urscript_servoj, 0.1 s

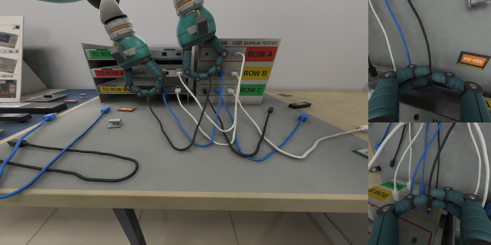R joints 123 36 -89 83 90 -98 -25, 548 -66 90, 11 -35 -93, -10 93 -36, 4, tips 0 -12 130, 12 8 129, -12 10 131. L joints 97 59 -67 98 91 -71 -35, 550 95 41, 9 -30 -95, 9 95 -29, 4, tips 0 12 130, 12 -8 130, -12 -10 131. Torso joints 392. Base. Head 0 29. Camera 188 0 144, 88 0 -48, 0 -100 0
servoj([2.1450, 0.6260, -1.5503, 1.4491, 1.5677, -1.7027, -0.4375]) # right
rq_move(247) # right
set_thumb([0.000, -0.012, 0.130]) # right
set_index([0.012, 0.008, 0.129]) # right
set_middle([-0.012, 0.010, 0.131]) # right
servoj([1.6958, 1.0327, -1.1721, 1.7107, 1.5867, -1.2414, -0.6094]) # left
rq_move(248) # left
set_thumb([0.000, 0.012, 0.130]) # left
set_index([0.012, -0.008, 0.130]) # left
set_middle([-0.012, -0.010, 0.131]) # left
set_torso([0.392])
set_base([0.000, 0.000, 0.0000])
set_head([-0.0011, 0.4993])

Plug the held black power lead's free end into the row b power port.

rq_move(255) # right
set_thumb([0.000, 0.004, 0.119]) # right
set_index([0.012, -0.003, 0.123]) # right
set_middle([-0.012, -0.004, 0.123]) # right
servoj([1.6936, 1.0342, -1.1701, 1.7084, 1.5869, -1.2395, -0.5972]) # left
rq_move(255) # left
set_thumb([0.000, -0.004, 0.118]) # left
set_index([0.012, 0.004, 0.123]) # left
set_middle([-0.012, 0.004, 0.123]) # left
set_base([0.000, 0.000, -0.0002])
